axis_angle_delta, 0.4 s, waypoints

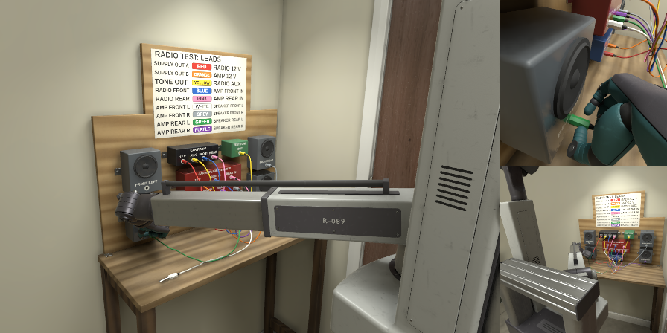R 779 394 917, 49 10 -87, 21 -98 1, 5, tips 17 30 104, 18 65 105, 7 35 83, -8 31 75, -18 31 65. Base. Camera -273 644 1419, 83 -50 -24, -51 -86 2

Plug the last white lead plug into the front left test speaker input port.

position: -3.1 -0.6 1.9; rotation: 0.04 0.08 1.00 10.4; gripper: 0.6; thumb: 0.0 0.0 0.0; index: 0.0 0.0 0.0; middle: 0.0 0.1 0.4; ring: 0.0 0.1 0.2; little: 0.0 0.1 0.6
base: 0.0 0.0 0.0
